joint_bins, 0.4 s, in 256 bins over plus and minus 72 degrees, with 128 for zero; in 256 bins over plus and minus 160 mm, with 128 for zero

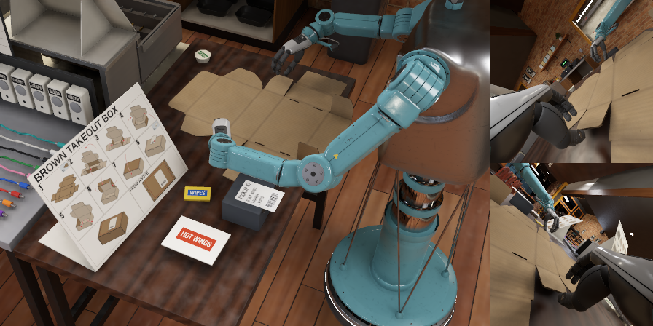R joints 37 26 -27 59 101 -55 -83, 566 -179 822, 23 41 -88, 42 78 47, 29, tips 15 25 124, 21 69 125, 4 69 125. L joints 33 28 -21 61 98 -52 -80, 572 220 820, 27 -38 -88, -51 72 -47, 29, tips 16 -25 124, 21 -69 125, 4 -69 125. Torso joints 335. Base. Camera -118 1390 2078, 33 -63 -71, -88 -48 2

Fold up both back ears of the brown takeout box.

129 126 125 128 124 131 132 83 128 128 128 128 128 128 128 128 128 129 126 125 129 124 131 132 82 128 128 128 128 128 128 128 128 128 128 128 128 128
